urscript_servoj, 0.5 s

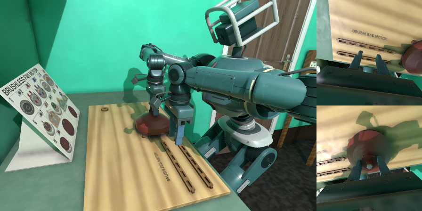R joints 104 22 -92 107 -76 89 -96, 384 -33 106, 0 0 -100, 0 -100 0, 44. L joints 117 53 -106 119 -73 88 -117, 385 207 114, 0 0 -100, 0 -100 0, 40. Torso joints 267. Base. Camera 611 671 431, -31 -87 -38, -95 31 5
servoj([1.8237, 0.3914, -1.6144, 1.8698, -1.3302, 1.5553, -1.6729]) # right
rq_move(152) # right
servoj([2.0433, 0.9308, -1.8492, 2.0766, -1.2775, 1.5293, -2.0409]) # left
rq_move(163) # left
set_torso([0.267])
set_base([0.000, 0.000, 0.0000])

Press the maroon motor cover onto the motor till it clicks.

servoj([1.8257, 0.3860, -1.6134, 1.8598, -1.3223, 1.5647, -1.6771]) # right
rq_move(116) # right
servoj([2.0425, 0.9304, -1.8498, 2.0766, -1.2786, 1.5284, -2.0408]) # left
